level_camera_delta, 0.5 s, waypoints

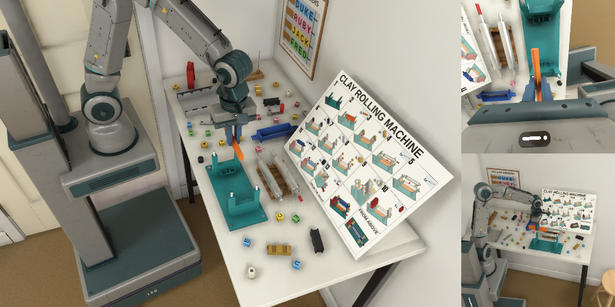R 7 650 686, 0 100 0, -95 0 -32, 11. Camera 796, 0 72 70, 100 0 0

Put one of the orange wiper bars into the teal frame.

R490568427499500499489
